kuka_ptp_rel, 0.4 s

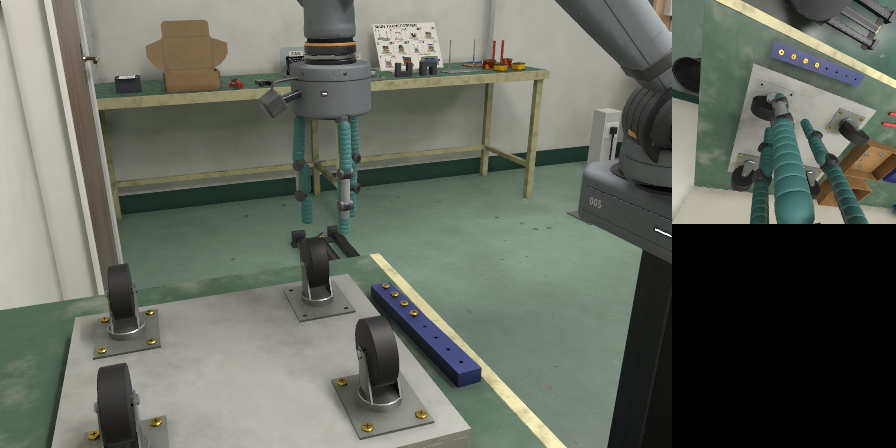R joints -44 69 32 80 -23 80 68, 548 -66 944, 0 0 -100, -90 43 0, 57. Torso joints 695. Base. Camera 754 651 1215, -26 -90 -36, -96 29 -2

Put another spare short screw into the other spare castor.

PTP_REL {A1 -11.93, A2 12.18, A3 -8.03, A4 19.37, A5 4.79, A6 -13.68, A7 -5.54}
GRIP(20.4)
